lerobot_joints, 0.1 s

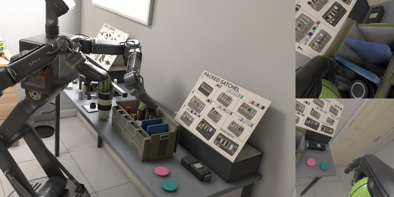R joints 70 84 -34 121 86 -79 26, 422 -352 367, 17 3 -98, 97 17 17, 45, tips 15 6 124, 15 87 125, 6 44 74, -10 40 66, -21 39 60. L joints 94 15 -106 92 58 -77 97, 537 17 131, -4 1 -100, -98 -20 4, 45, tips 15 -6 124, 15 -88 125, 6 -43 74, -10 -40 66, -22 -39 59. Torso joints 428. Base. Camera 803 -1346 814, -18 91 -38, 96 25 12
{"right_j1.pos": 69.6, "right_j2.pos": 84.4, "right_j3.pos": -34.4, "right_j4.pos": 120.7, "right_j5.pos": 85.8, "right_j6.pos": -78.9, "right_j7.pos": 26.4, "right_grip.pos": 47, "right_thumb_x.pos": 14.8, "right_thumb_y.pos": 5.7, "right_thumb_z.pos": 124.4, "right_index_x.pos": 15.1, "right_index_y.pos": 87.2, "right_index_z.pos": 125.2, "right_middle_x.pos": 6.4, "right_middle_y.pos": 43.6, "right_middle_z.pos": 74.4, "right_ring_x.pos": -10.2, "right_ring_y.pos": 40.4, "right_ring_z.pos": 65.7, "right_little_x.pos": -21.1, "right_little_y.pos": 38.8, "right_little_z.pos": 59.9, "left_j1.pos": 94.5, "left_j2.pos": 14.8, "left_j3.pos": -106.0, "left_j4.pos": 92.3, "left_j5.pos": 57.9, "left_j6.pos": -77.2, "left_j7.pos": 96.6, "left_grip.pos": 47, "left_thumb_x.pos": 14.9, "left_thumb_y.pos": -5.5, "left_thumb_z.pos": 124.2, "left_index_x.pos": 15.0, "left_index_y.pos": -88.3, "left_index_z.pos": 125.4, "left_middle_x.pos": 6.2, "left_middle_y.pos": -43.2, "left_middle_z.pos": 73.7, "left_ring_x.pos": -9.6, "left_ring_y.pos": -40.5, "left_ring_z.pos": 66.0, "left_little_x.pos": -21.7, "left_little_y.pos": -39.3, "left_little_z.pos": 59.1, "t1.pos": 428.4, "forward.pos": 0.0, "left.pos": 0.0, "turn_left.pos": 0.0}

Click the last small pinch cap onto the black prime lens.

{"right_j1.pos": 69.5, "right_j2.pos": 84.5, "right_j3.pos": -34.4, "right_j4.pos": 120.7, "right_j5.pos": 85.8, "right_j6.pos": -78.8, "right_j7.pos": 26.4, "right_grip.pos": 47, "right_thumb_x.pos": 14.8, "right_thumb_y.pos": 5.3, "right_thumb_z.pos": 124.4, "right_index_x.pos": 15.0, "right_index_y.pos": 87.3, "right_index_z.pos": 125.2, "right_middle_x.pos": 6.5, "right_middle_y.pos": 43.6, "right_middle_z.pos": 73.7, "right_ring_x.pos": -10.3, "right_ring_y.pos": 40.5, "right_ring_z.pos": 65.1, "right_little_x.pos": -21.5, "right_little_y.pos": 38.7, "right_little_z.pos": 60.0, "left_j1.pos": 91.8, "left_j2.pos": 14.1, "left_j3.pos": -108.6, "left_j4.pos": 91.3, "left_j5.pos": 54.8, "left_j6.pos": -74.7, "left_j7.pos": 98.9, "left_grip.pos": 47, "left_thumb_x.pos": 14.9, "left_thumb_y.pos": -5.2, "left_thumb_z.pos": 124.2, "left_index_x.pos": 15.1, "left_index_y.pos": -88.4, "left_index_z.pos": 125.4, "left_middle_x.pos": 6.2, "left_middle_y.pos": -43.3, "left_middle_z.pos": 73.3, "left_ring_x.pos": -9.6, "left_ring_y.pos": -40.5, "left_ring_z.pos": 66.1, "left_little_x.pos": -21.5, "left_little_y.pos": -39.3, "left_little_z.pos": 59.2, "t1.pos": 428.8, "forward.pos": 0.0, "left.pos": -0.2, "turn_left.pos": 0.0}
